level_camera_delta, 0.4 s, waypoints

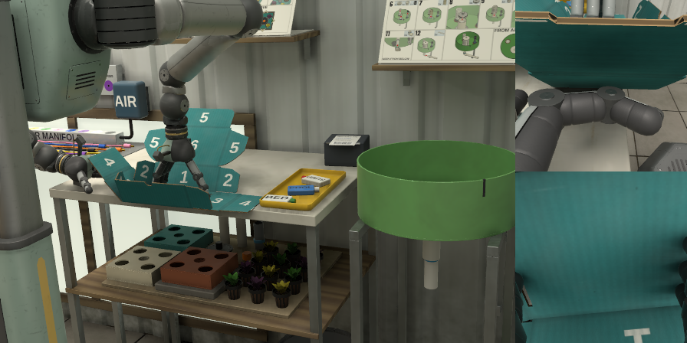R -236 533 1719, -1 100 0, -90 -1 44, 126, tips 0 -77 145, 23 73 147, 0 73 147, -23 73 147. L -435 512 1793, 90 20 -38, -40 6 -91, 126, tips 0 98 131, 23 21 99, 0 -69 147, -23 -66 147. Base. Camera 1371, -2 28 96, 100 6 0

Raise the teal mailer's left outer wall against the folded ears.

R470506511500502499490t500507503i500499500m500500500r500501500 L476497490503501512500t500500500i500500500r500500500 B500500500
